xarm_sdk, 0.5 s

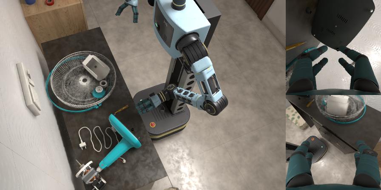R 158 -390 994, 49 41 -77, 63 -77 -1, 112, tips 19 -66 131, 19 66 131, -19 66 131, -19 -66 131. L 324 220 903, 97 7 -21, 13 60 79, 27, tips 19 21 131, 19 -22 131, -19 -22 131, -19 22 131. Camera 596 772 2234, -22 -42 -88, -92 39 4
right.set_servo_cartesian([158.0, -389.5, 994.3, -179.3, -40.0, 38.9])
right.set_gripper_position(850)
right.move_thumb(18.6, -65.9, 131.2)
right.move_index(18.6, 65.7, 131.2)
right.move_middle(-18.6, 65.7, 131.2)
right.move_ring(-18.6, -65.7, 131.2)
left.set_servo_cartesian([323.6, 220.0, 903.2, 105.2, 34.9, 102.8])
left.set_gripper_position(206)
left.move_thumb(18.6, 21.5, 131.2)
left.move_index(18.6, -21.8, 131.2)
left.move_middle(-18.6, -22.4, 131.4)
left.move_ring(-18.6, 21.9, 131.2)

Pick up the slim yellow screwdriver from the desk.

right.set_servo_cartesian([158.0, -389.8, 994.2, -179.3, -40.0, 39.0])
left.set_servo_cartesian([331.5, 151.7, 875.5, 107.4, 67.0, 113.6])
left.set_gripper_position(208)
left.move_thumb(18.6, 21.8, 131.5)
left.move_index(18.6, -21.1, 131.4)
left.move_middle(-18.6, -21.3, 131.6)
left.move_ring(-18.6, 21.2, 131.5)
